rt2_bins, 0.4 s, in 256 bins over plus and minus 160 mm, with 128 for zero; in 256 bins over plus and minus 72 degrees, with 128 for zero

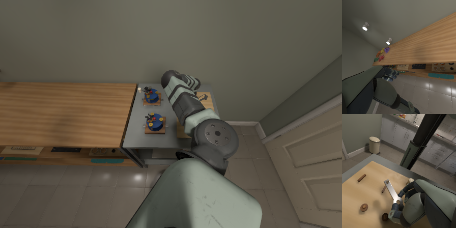R 198 -526 46, -28 -32 -91, -40 89 -19, 8, tips 14 24 91, 15 53 91, 5 37 55, -8 35 49. L 511 276 422, 0 0 -100, -100 0 0, 81, tips 13 10 103, 18 -89 104, 3 -89 105, -11 -90 102. Base. Head -54 55. Camera 96 -60 734, 33 -46 -82, -81 -59 0

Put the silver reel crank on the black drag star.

0 178 173 159 130 124 84 234 128 128 128 128 128 128 128 128 129 128 128 128 128 128 128 128 128 128 0 128 128 128 128 128 128 128 128 128 128 128 128 128 128 128 128 128
